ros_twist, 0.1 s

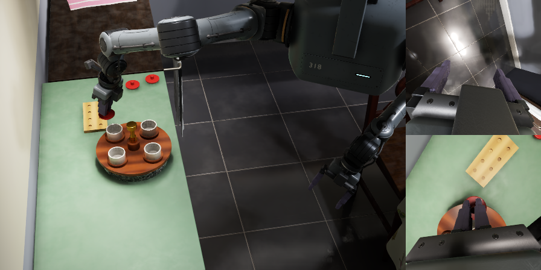R 231 -695 993, -4 -26 -97, -99 15 0, 12. L 161 34 789, 26 -38 -89, -15 -92 35, 94. Base. Camera 1464 86 2193, -69 -25 -68, -34 94 0

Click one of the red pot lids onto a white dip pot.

right_twist: {linear: {x: 0.082, y: 0.104, z: -0.014}, angular: {x: 0.00, y: 0.00, z: 0.00}}
right_gripper: {position: 0.000}
left_twist: {linear: {x: 0.000, y: 0.000, z: 0.000}, angular: {x: 0.00, y: 0.00, z: 0.00}}
left_gripper: {position: 0.094}
cmd_vel: {linear: {x: 0.000, y: 0.000}, angular: {z: 0.00}}
